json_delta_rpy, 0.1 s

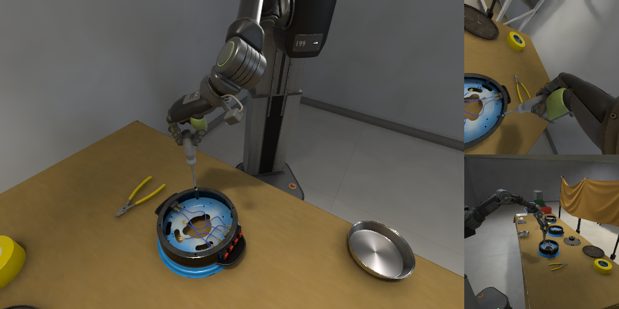R 485 -449 263, -14 0 -99, -31 -95 4, 18, tips 19 32 113, 25 65 113, 9 66 114, -12 41 61, -26 46 51. Camera 909 -435 579, -73 16 -66, 20 98 2

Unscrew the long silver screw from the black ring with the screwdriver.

{"arm": {"position": {"x": -0.8, "y": -0.1, "z": 0.2}, "rotation": {"roll": 0.1, "pitch": -0.1, "yaw": -2.3}, "grip": 0.03}}
